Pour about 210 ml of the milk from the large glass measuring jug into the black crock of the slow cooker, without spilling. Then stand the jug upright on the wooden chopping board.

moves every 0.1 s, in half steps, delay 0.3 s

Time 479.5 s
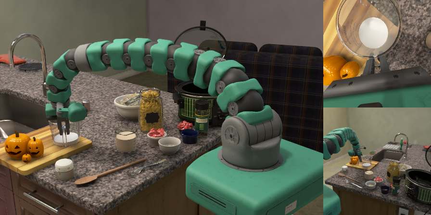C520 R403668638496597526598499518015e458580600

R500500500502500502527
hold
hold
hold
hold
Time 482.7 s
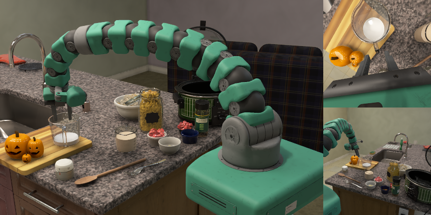C520 R404649630495596527598500519042e460564591

done
